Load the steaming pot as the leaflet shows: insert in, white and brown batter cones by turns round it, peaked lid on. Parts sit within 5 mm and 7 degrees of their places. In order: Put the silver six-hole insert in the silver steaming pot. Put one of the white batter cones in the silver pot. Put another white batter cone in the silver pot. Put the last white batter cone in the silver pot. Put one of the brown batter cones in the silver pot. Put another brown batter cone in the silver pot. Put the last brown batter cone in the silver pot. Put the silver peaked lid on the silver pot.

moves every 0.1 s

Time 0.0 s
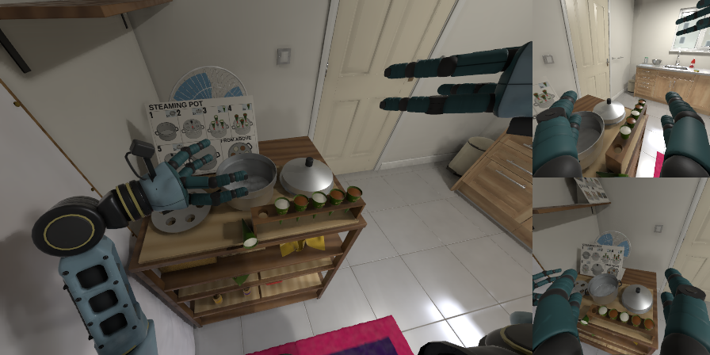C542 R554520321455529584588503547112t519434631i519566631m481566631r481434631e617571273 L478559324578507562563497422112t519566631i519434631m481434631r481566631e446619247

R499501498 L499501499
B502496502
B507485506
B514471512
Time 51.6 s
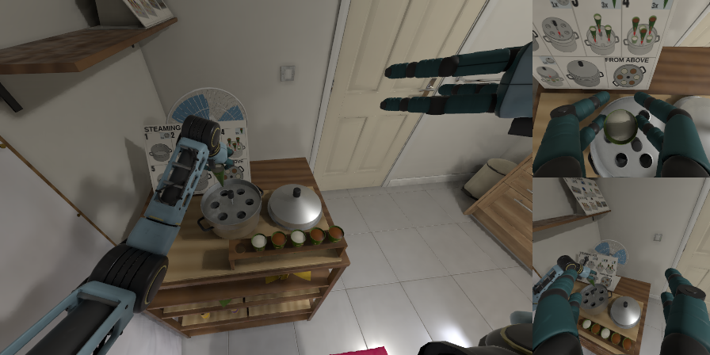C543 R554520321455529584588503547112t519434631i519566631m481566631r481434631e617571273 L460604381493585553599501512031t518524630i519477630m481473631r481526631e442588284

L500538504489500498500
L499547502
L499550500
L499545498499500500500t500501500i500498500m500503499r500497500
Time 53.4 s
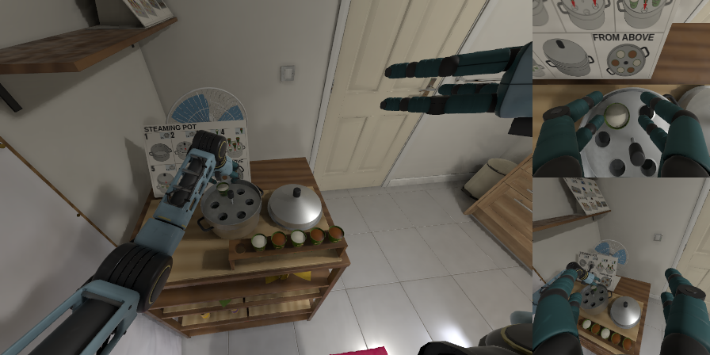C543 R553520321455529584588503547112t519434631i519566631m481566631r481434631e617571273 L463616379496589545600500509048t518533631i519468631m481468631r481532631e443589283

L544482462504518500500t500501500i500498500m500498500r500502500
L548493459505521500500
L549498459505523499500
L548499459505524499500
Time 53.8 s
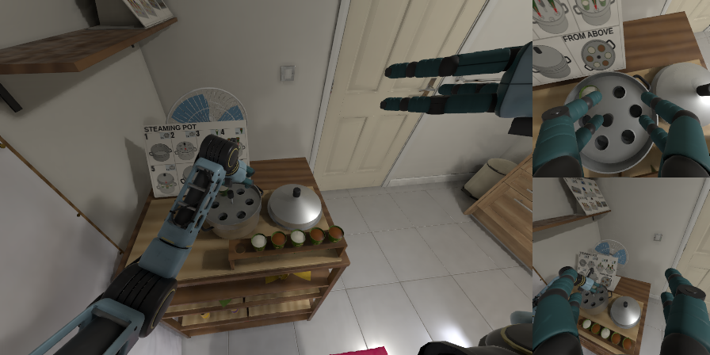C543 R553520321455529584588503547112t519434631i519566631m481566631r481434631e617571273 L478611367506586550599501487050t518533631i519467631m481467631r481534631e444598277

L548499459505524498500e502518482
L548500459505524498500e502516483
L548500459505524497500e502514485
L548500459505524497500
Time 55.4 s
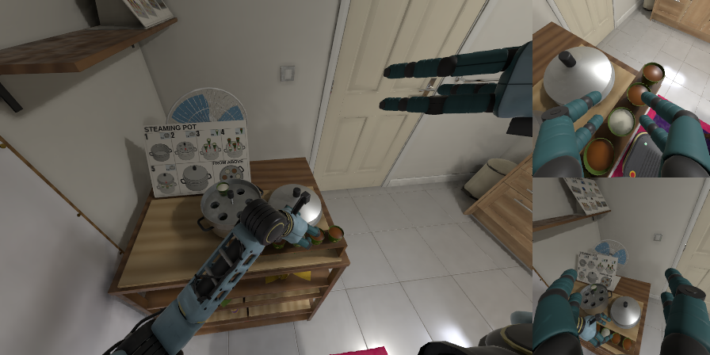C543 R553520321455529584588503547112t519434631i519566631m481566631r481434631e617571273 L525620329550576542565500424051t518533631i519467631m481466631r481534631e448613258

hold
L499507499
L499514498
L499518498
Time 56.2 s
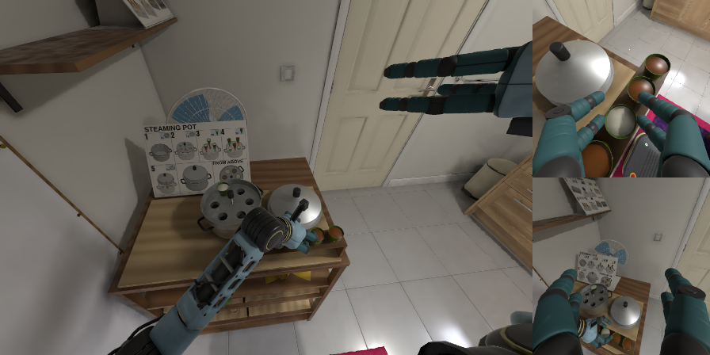C542 R553520321455529584588503547112t519434631i519566631m481566631r481434631e617571273 L525626329550576542565500424042t518529631i519471631m481470631r481530631e447614256

L499502499t500497500i500506499m500506499r500494499
hold
Lt500496500i500505499m500506499r500494499
hold
Lt500501500i500497501m500502500r500499500
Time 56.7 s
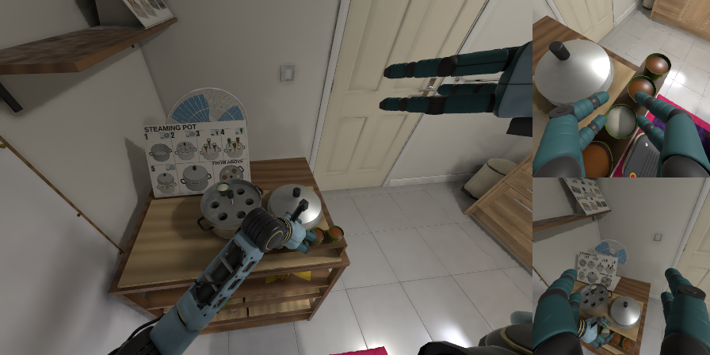C542 R553520321455529584588503547112t519434631i519566631m481566631r481434631e617571273 L525627329550576542565500424032t518525631i519476630m481472631r481528631e447615256

L499493499r500498500
L500481499m500502501e502494511
L500463499r500497500
L499448499m500503500
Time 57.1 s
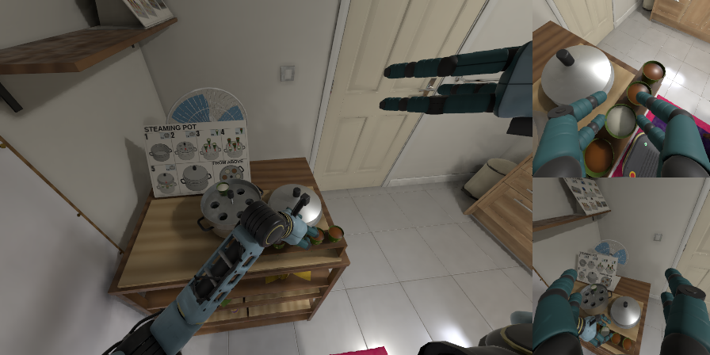C542 R553520321455529584588503547112t519434631i519566631m481566631r481434631e617571273 L525619329550576542565500424037t518527631i519473631m481471632r481529631e447613258

L495439503m500504500
L488437509500502500500r500497500e509475532
L478446520500504500500m500505499r500496500e493471538
L466461532500506500500e482472536
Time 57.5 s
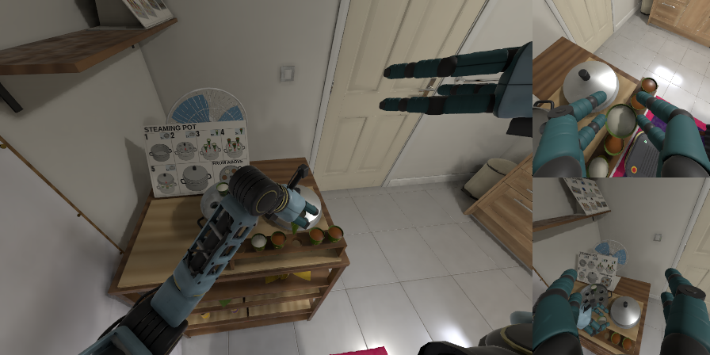C542 R553520321455529584588503547112t519434631i519566631m481566631r481434631e616571273 L521600333551576541563500422038t518527631i519473631m481472632r481529632e449607267

L456476542500507500500e477475531
L451486546500507500500r500495499
L449492548501507500500m500505499
L449494548501507500500r500494499
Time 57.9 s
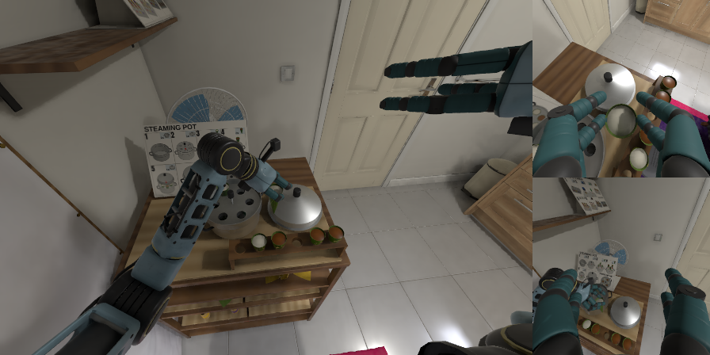C543 R553520321455529584588503547112t519434631i519566631m481566631r481434631e617570273 L506595349554576536556500417038t518527631i519473631m481472632r481529632e442599276

L449497548501507500500
L449500547501507500500
L455507541501506500500r500494498
L467517529m500506498r500493498
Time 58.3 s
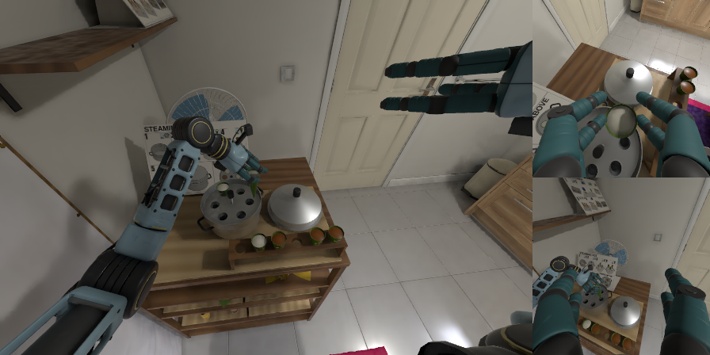C543 R553520321455529584588503547112t519434631i519566631m481566631r481434631e617571273 L491596364557576532549500413038t518527631i519473631m481472632r481528631e436591282

L480520516
L490515506
hold
Lr500493499
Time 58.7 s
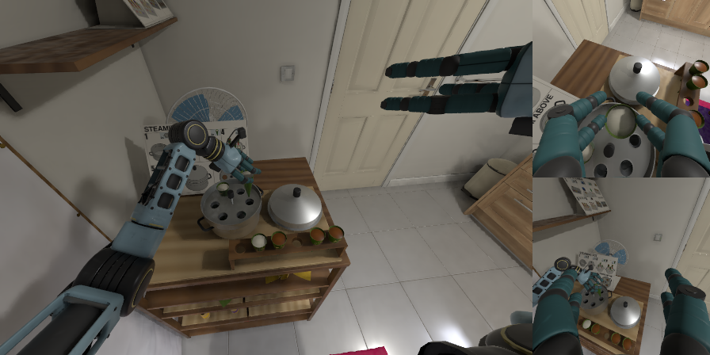C543 R554520321455529584588503547112t519434631i519566631m481566631r481434631e617571273 L487600367557576532548500412038t518527631i519473631m481472631r481528631e435590282

Lm500507499
L499501499
L499503499
L499511499m500508499
L499522498
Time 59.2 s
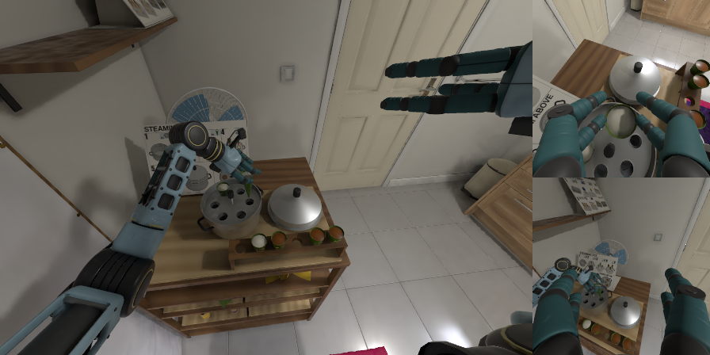C543 R554520321455529584588503547112t519434631i519566631m481566631r481434631e617571273 L487601367557576532549500413038t518527631i519473631m481472631r481528631e435591282

L499534498
L499542498m500508498r500492498
L500546499
L500546499t500502500i500498500m500506498r500494498
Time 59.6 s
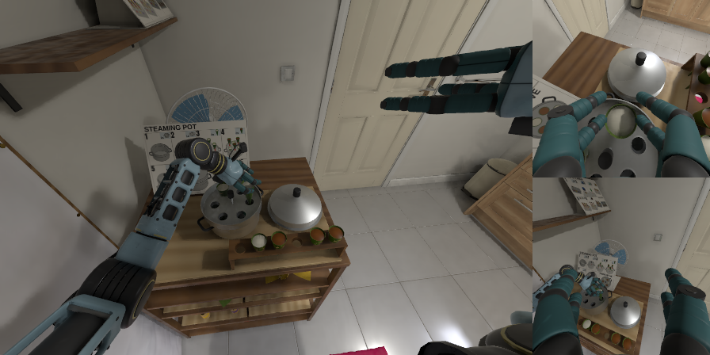C543 R554520321455529584588503547112t519434631i519566631m481566631r481434631e617571273 L487613367557576532548500413038t518527631i519473631m481472631r481528631e435595279

L500538498
L499529498
L499517498m500506499r500495499
Lt500504500i500496500m500502499r500498499
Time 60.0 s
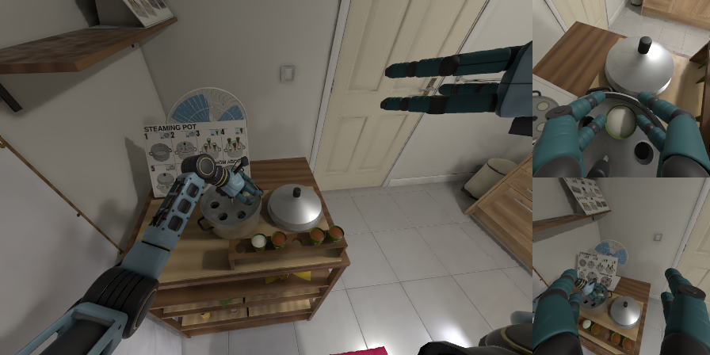C543 R554520321455529584588503547112t519434631i519566631m481566631r481434631e617571273 L487624367557576532548500413041t518529631i519471631m481472631r481528631e436598277

L499504499r500499500
Lm500501500r500499500
Lm500501500r500499500
Lm500500501r500501500
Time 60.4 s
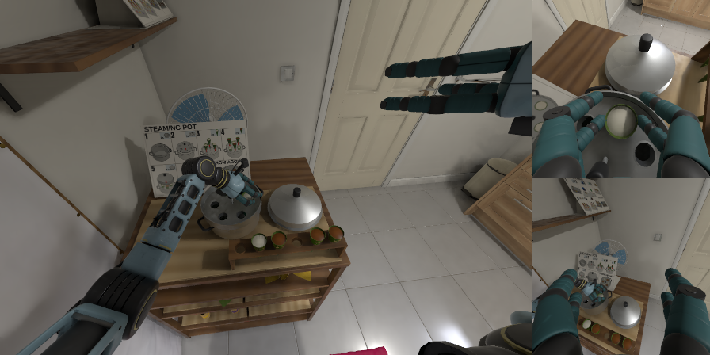C543 R554520321455529584588503547112t519434631i519566631m481566631r481434631e617571273 L487625367557576532549500413048t518532631i519468631m481471631r481529631e436598277

Lm500499500
Lm500499500r500501500
Lm500498500r500502500
Lm500498500
Lm500498500
hold
L499494498
L499483498
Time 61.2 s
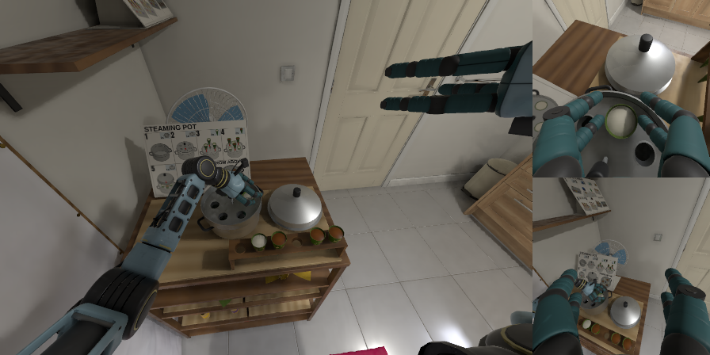C543 R554520321455529584588503547112t519434631i519566631m481566631r481434631e617571273 L487625367557576532549500413048t518532631i519468631m481468631r481531631e436598277

L501471492500498500500
L504463480500496500500
L507467465500491500500
L511481450499487500500
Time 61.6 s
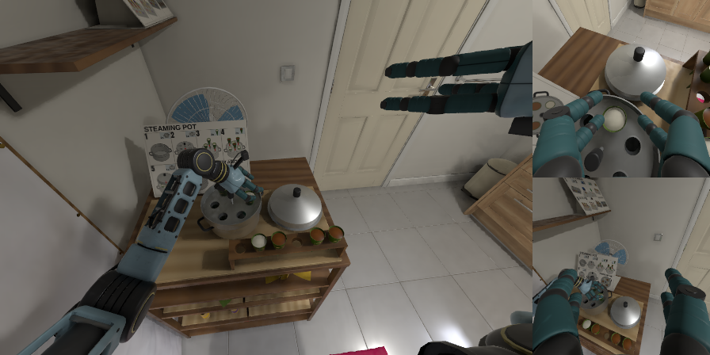C543 R554520321455529584588503547112t519434631i519566631m481566631r481434631e617571273 L488614362555576535552501415048t518532631i519468631m481468631r481532631e434600275

L513496441499484500500t500502500i500498500m500498500r500503500
L515506436499483500500e497533458
L515510435499482500500e499530456
L515512435499483500500e501526456
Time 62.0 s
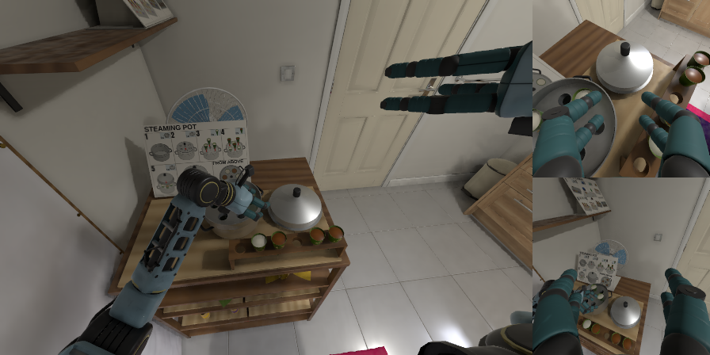C542 R554520321455529584588503547112t519434631i519566631m481566631r481434631e617571273 L493614343547576545568501427051t518534631i519466631m481467631r481534631e433611261

L513515442499486500500e502521460
L510518455499491500500
L506517471
L503512485
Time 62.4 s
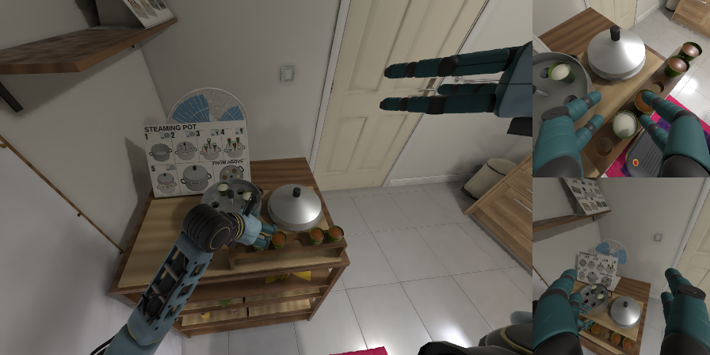C542 R553520321455529584588503547112t519434631i519566631m481566631r481434631e617571273 L496619328541576550577501436052t518534631i519466631m481467631r481534631e433618249

hold
L500503497499500500500
hold
hold
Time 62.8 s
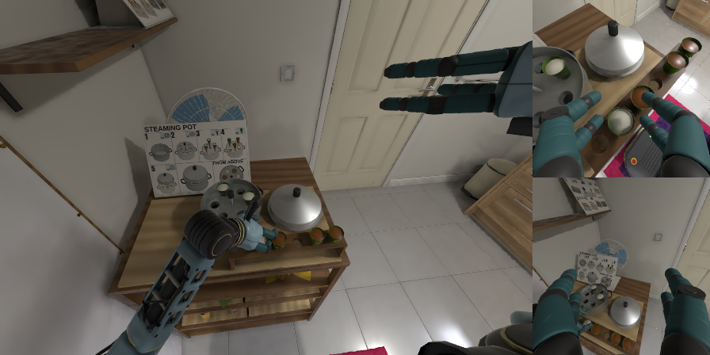C543 R553520321455529584588503547112t519434631i519566631m481566631r481434631e617571273 L496620326541577549577500436052t518534631i519466631m481467631r481534631e433618248

L499508499
L499515499
L499519499
L499519498t500495500i500505500m500505500r500495500
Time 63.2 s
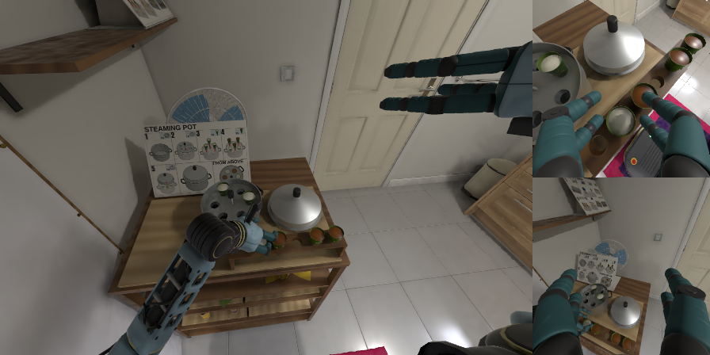C542 R553520321455529584588503547112t519434631i519566631m481566631r481434631e617571273 L496623326541577549577500436052t518534631i519466631m481467631r481534631e432619246

L499514498
L499509499i500505500m500505500
Lt500500501i500501500m500501500r500499500
Lt500497500i500505499m500505499r500495499
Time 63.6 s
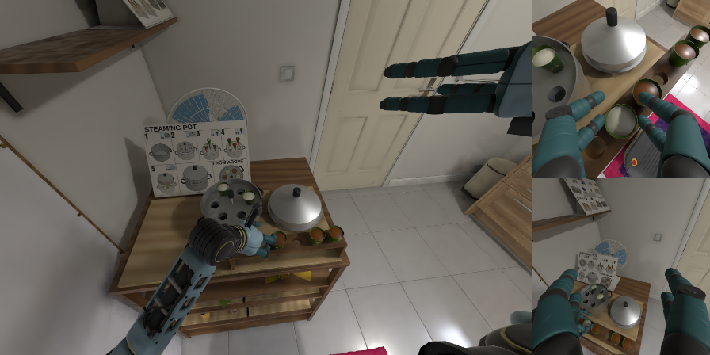C542 R553520321455529584588503547112t519434631i519566631m481566631r481434631e617571273 L496627326541577549577500436043t518530631i519471631m481470631r481530631e432619244

Lt500496499i500506499m500506499r500494499
Lt500496499i500506499m500507499r500494499
hold
Lt500498500
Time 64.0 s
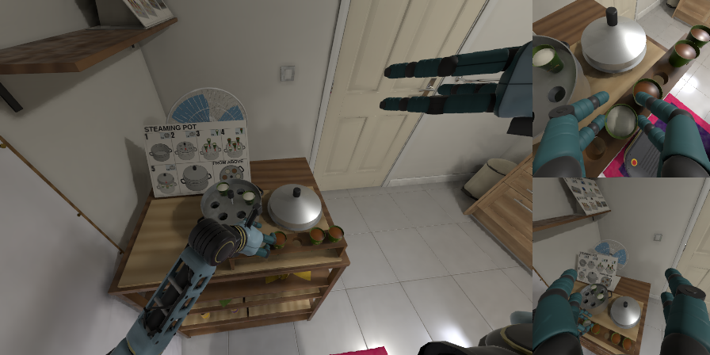C542 R553520321455529584588503547112t519434631i519566631m481566631r481434631e617571273 L496627326541577549577500436033t518526630i519477630m481472631r481528630e432619244

L499493499t500501501i500497501m500501501r500499501
L499481499i500496501r500498501
L500464499
L500448499r500497500
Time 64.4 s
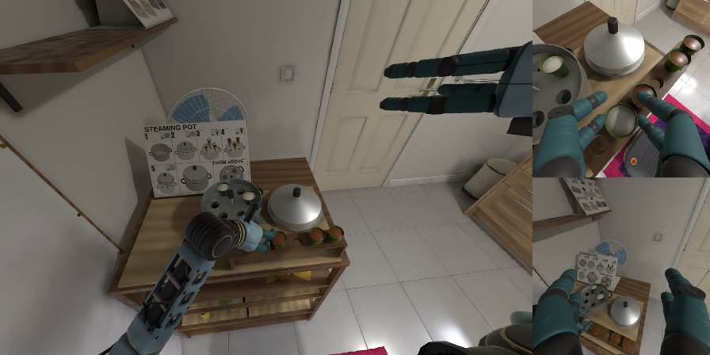C542 R553520321455529584588503547112t519434631i519566631m481566631r481434631e617571273 L496620326541577549577500436037t518527631i519474631m481471632r481529632e433618247

L496440502500499500500m500503499r500497500
L488437508500497500500e512481541
L477446517500493500500m500504499r500496499e506479539
L464460527500490500500e499480533
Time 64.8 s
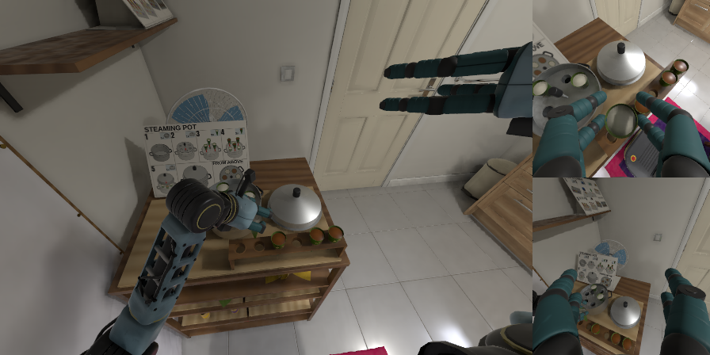C542 R553520321455529584588503547112t519434631i519566631m481566631r481434631e616571273 L492600330538577551580500440038t518527631i519473631m481472631r481528632e436614258

L454475534500488500500e493483526
L449485539500487500500m500504499r500496499
L447493541501486500500
L446499541501486500500r500495499
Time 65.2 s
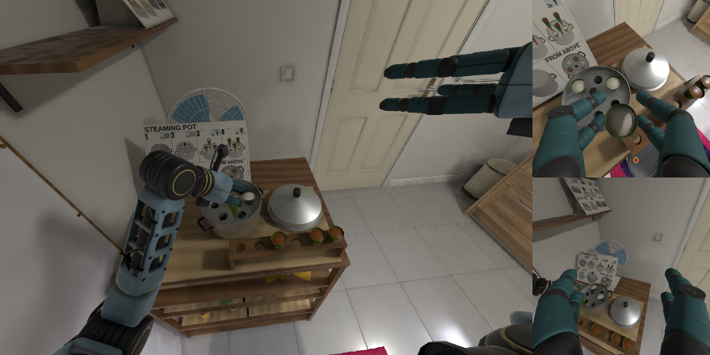C543 R553520321455529584588503547112t519434631i519566631m481566631r481434631e617571273 L476595343531577556588500452038t518527631i519473631m481472631r481528631e434609265

L453507536501488500500m500505499
L465516526
L478520514
L489515505501498501500
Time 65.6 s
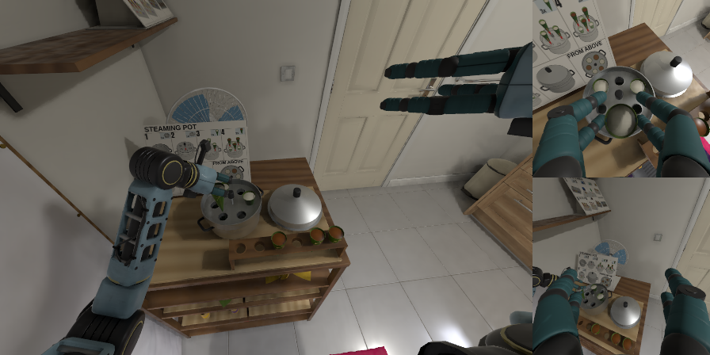C543 R554520321455529584588503547112t519434631i519566631m481566631r481434631e617571273 L465600352526577558591500459038t518527631i519473631m481472631r481528631e430608266

L495508501m500506499r500494499
hold
hold
hold
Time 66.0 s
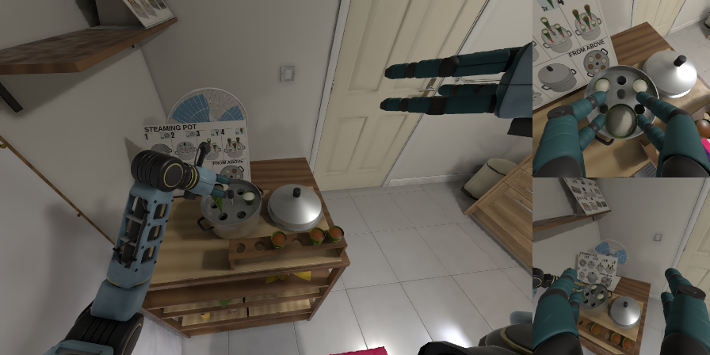C543 R554520321455529584588503547112t519434631i519566631m481566631r481434631e617571273 L464601353525577559592500460038t518527631i519473631m481472631r481528631e430608265

L499511499
L499522498m500507499r500493498
L499535498
L500542498
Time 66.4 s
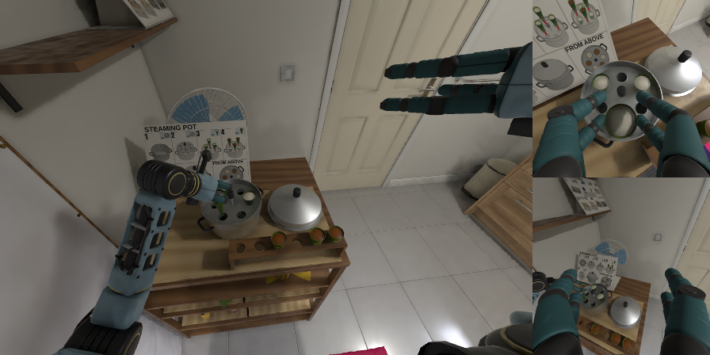C543 R554520321455529584588503547112t519434631i519566631m481566631r481434631e617571273 L464608353525577559592500460038t518527631i519473631m481472631r481528631e429610262

L500546499
L500546499t500502500i500498500m500505499r500495499
L499539498r500496499
L499529498
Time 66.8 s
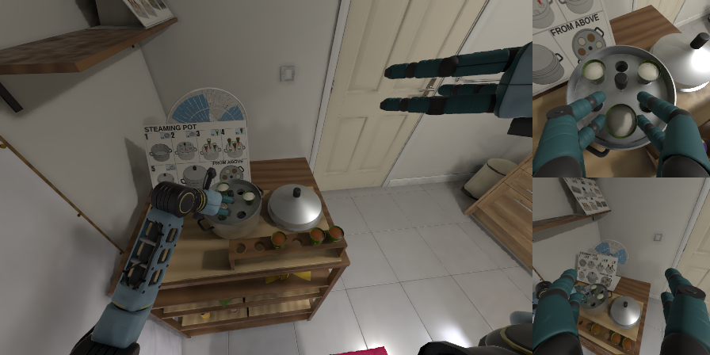C543 R554520321455529584588503547112t519434631i519566631m481566631r481434631e617571273 L465622353525577559592500460040t518528631i519472631m481472631r481528631e429614255

L499517498
L499509499t500504500i500496500m500501499r500499499
L499504499r500500499
Lm500500499r500501500
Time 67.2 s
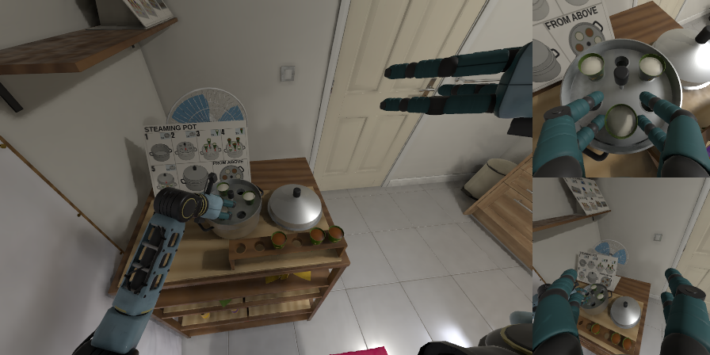C543 R554520321455529584588503547112t519434631i519566631m481566631r481434631e617571273 L464625353525577559592501460047t518532631i519469631m481471631r481529630e429615253

Lm500500499
L499501499m500499499r500501500
Lm500499500r500501500
Lm500498500r500502500
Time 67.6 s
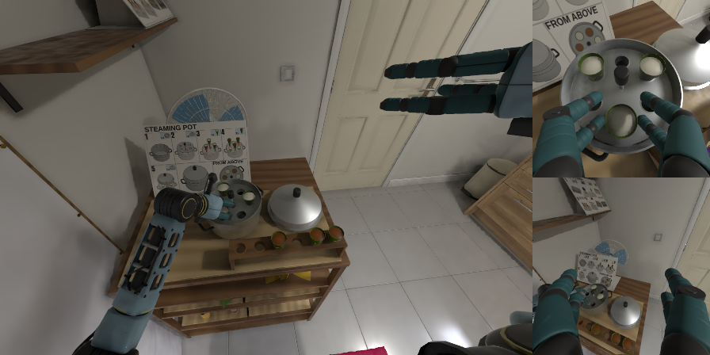C543 R554520321455529584588503547112t519434631i519566631m481566631r481434631e617571273 L464625353525577559592501460048t518532631i519468631m481470630r481530631e429615253

Lm500498501
Lm500498501
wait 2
L499489498
L501477497e498494512
L510465493e501492516
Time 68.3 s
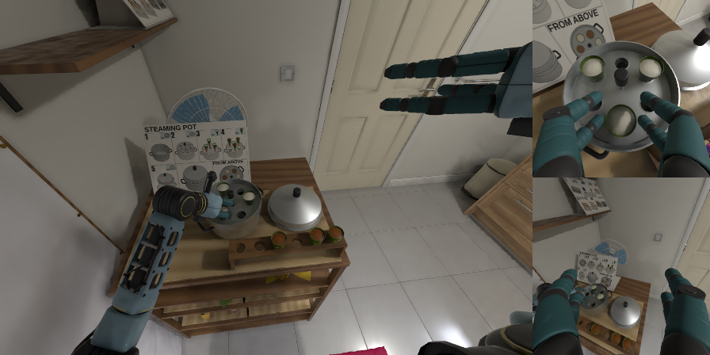C543 R554520321455529584588503547112t519434631i519566631m481566631r481434631e617571273 L465622353525577559592500460048t518532631i519468631m481468631r481532631e429615254

L521461488
L536472480
L546487474500501499500t500502500i500498500m500498500r500502500
L553500470
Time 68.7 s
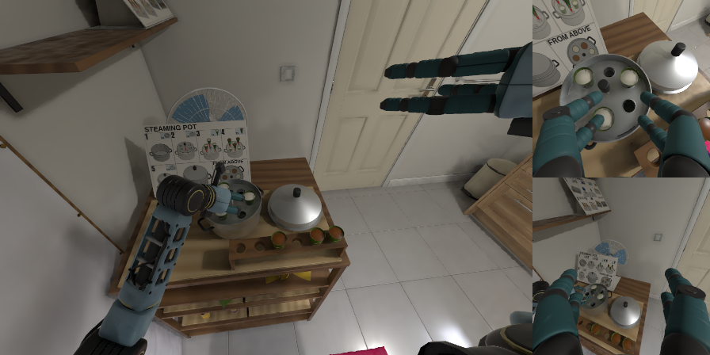C543 R554520321455529584588503547112t519434631i519566631m481566631r481434631e617571273 L474612347525577559592501460049t518533631i519468631m481468631r481532631e433614257

L555505469501501499500
L556507469
L556508469
L556509469500501499500
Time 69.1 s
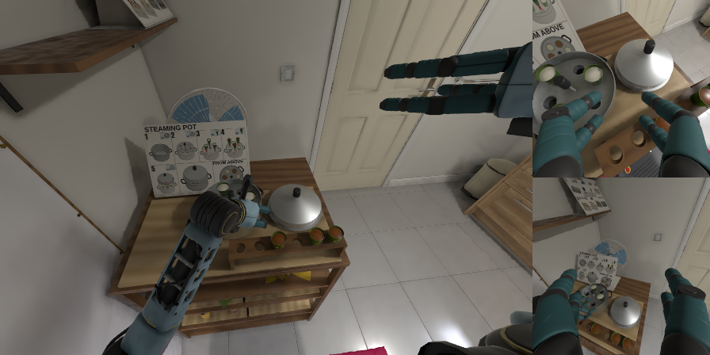C542 R553520321455529584588503547112t519434631i519566631m481566631r481434631e617571273 L493614338526576560592501460052t518534631i519466631m481466631r481533631e441616253

L553510470e522502494
L542514476e516502494
L530516482501501500500
L516513490
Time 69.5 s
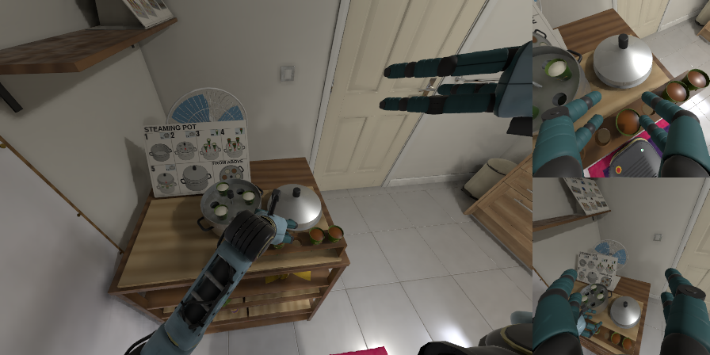C542 R553520321455529584588503547112t519434631i519566631m481566631r481434631e616571273 L508618329526576560591501459052t518534631i519466631m481466631r481533631e447617250

hold
hold
hold
hold
L499508499
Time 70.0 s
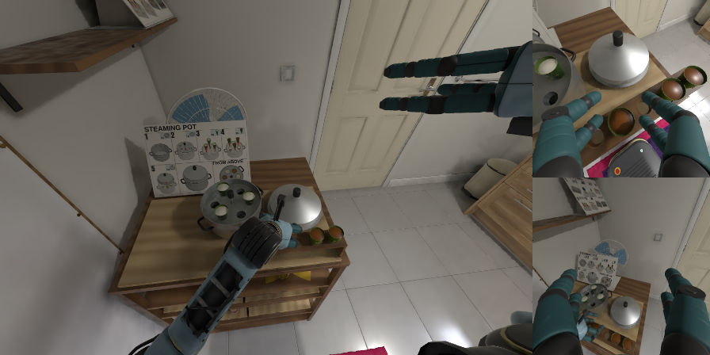C542 R553520321455529584588503547112t519434631i519566631m481566631r481434631e617571273 L510620328527575560591501459052t518534631i519466631m481466631r481533631e447617249

L499515498
L499519498
L498519498t500495500i500505500m500505500r500495500
L499514498
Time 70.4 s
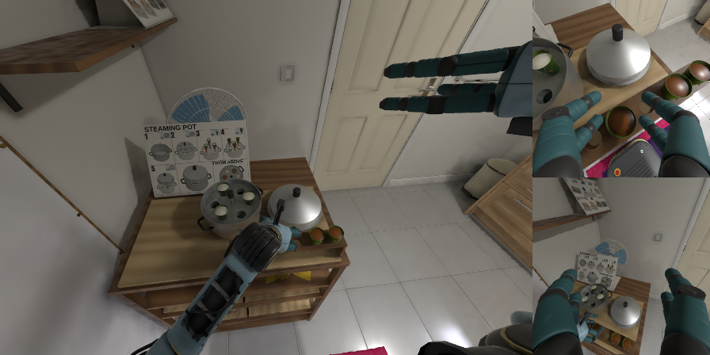C542 R553520321455529584588503547112t519434631i519566631m481566631r481434631e617571273 L510625328527575560591501459050t518533631i519467631m481467631r481533631e446618247

L499509499t500495500i500505500m500505500
Lt500498500
L499502499t500496499i500506499m500506499r500494499
hold
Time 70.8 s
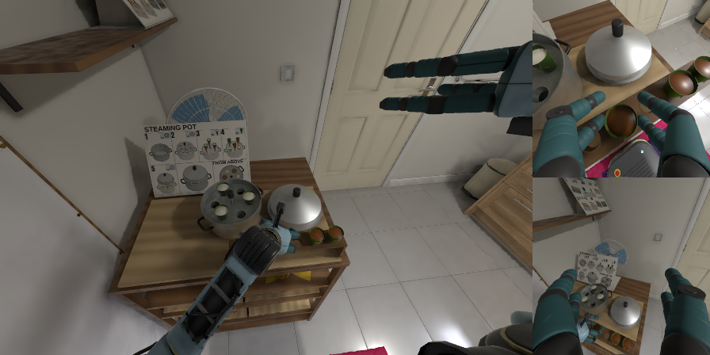C542 R553520321455529584588503547112t519434631i519566631m481566631r481434631e617571273 L510627328527575560591501459040t518528631i519472631m481471631r481529631e446619246

Lt500496499i500505499m500507499r500493499
hold
Lt500502501i500497501m500501500r500499501
L499493499m500501500r500498501
L499480499t500502501
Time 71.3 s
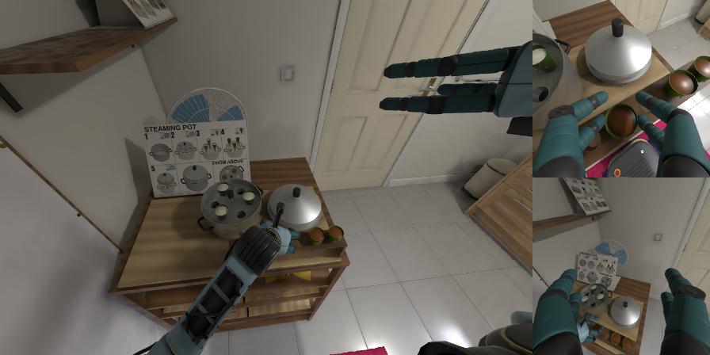C542 R553520321455529584588503547112t519434631i519566631m481566631r481434631e617571273 L510627328527575560591501459036t518527631i519474631m481472631r481529631e446619247

L499462499m500502500e509491519
L499447499e506485533
L494439502500499500500m500503500r500496499e507480540
L486437508500498500500e509478540
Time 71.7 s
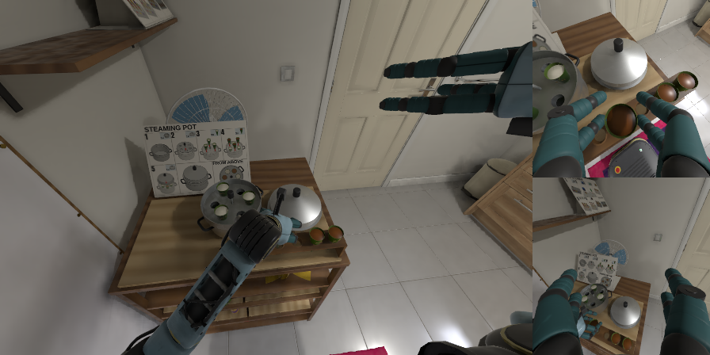C542 R553520321455529584588503547112t519434631i519566631m481566631r481434631e617571273 L510612329527575560591501459038t518527631i519473631m481471631r481529632e447615254

L473446516500495500500m500504499e506479534
L459462525500491500500r500496499e499483527
L449478532500488500500e491487521
L443488536500487500500m500504499
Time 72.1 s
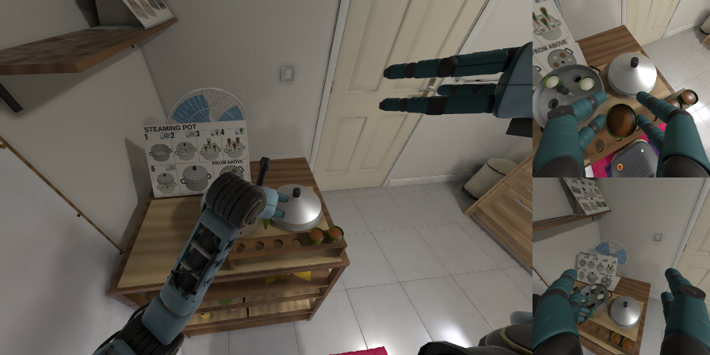C542 R553520321455529584588503547112t519434631i519566631m481566631r481434631e616571273 L498597336522576562594500466038t518527631i519473631m481471631r481528631e447610263

L441493537500486500500m500505499
L440496537500486500500
L440496537501486500500r500495499
L440497537501486500500m500505499
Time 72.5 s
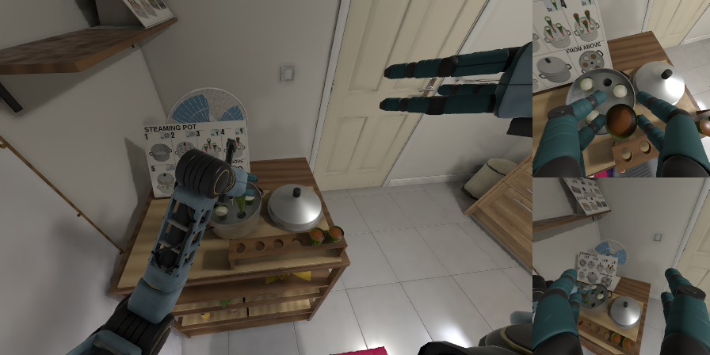C543 R553520321455529584588503547112t519434631i519566631m481566631r481434631e617571273 L479595349512576564598500481038t518527631i519473631m481472631r481528631e442607267

L440498537501486500500m500506499
L440501537501487501500e481486515
L448508532501490501500
L461518523r500494498
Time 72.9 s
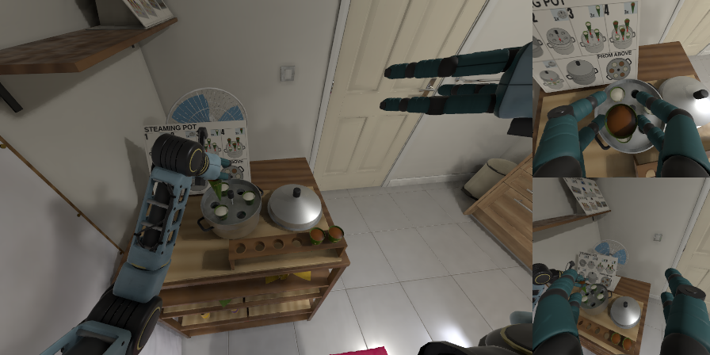C543 R553520321455529584588503547112t519434631i519566631m481566631r481434631e617571273 L460595362503576565600500495038t518527631i519473631m481472631r481528631e437604271

L476520513501496500500m500506499
L489516505
Lm500507499r500494499
hold
